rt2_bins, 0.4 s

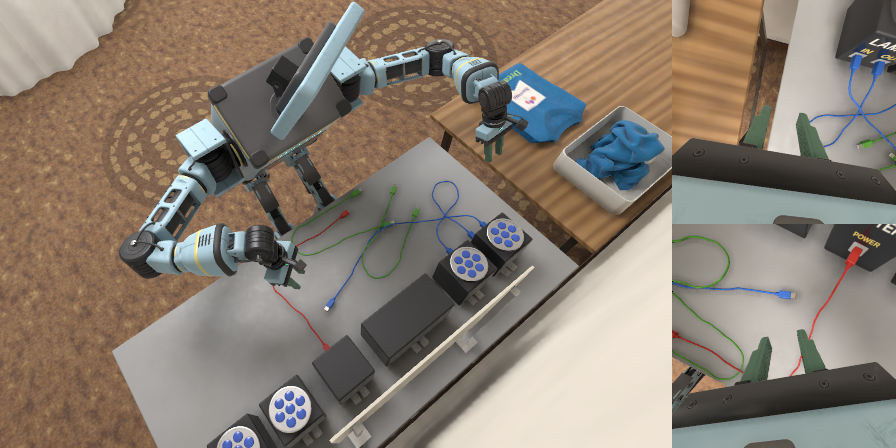R 497 -247 152, 26 22 -94, 63 -78 0, 36. L 548 486 162, 34 0 -94, 0 -100 0, 36. Base. Camera 917 -373 1233, -40 26 -88, 61 79 -4

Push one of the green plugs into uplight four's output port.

0 111 197 124 127 128 184 172 128 128 128 128 128 128 172 128 128 128
